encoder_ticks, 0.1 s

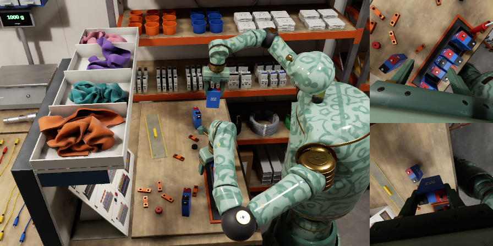R joints 130 48 -104 105 -107 110 -85, 487 -233 219, 6 1 -100, -97 -25 -6, 58. L joints 93 54 -66 131 129 -112 63, 415 175 169, 18 -22 -96, -76 -65 1, 78. Torso joints 276. Base. Camera 265 1084 1077, 21 -77 -61, -97 -25 -2
3523,2592,862,3238,827,3305,1078,58,3108,2667,1300,3533,3516,769,2767,78,276,0,0,2048

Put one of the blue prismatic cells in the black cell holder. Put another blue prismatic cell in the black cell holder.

3534,2517,913,3257,855,3314,1169,47,3174,2665,1230,3468,3554,704,2943,78,276,0,0,2048
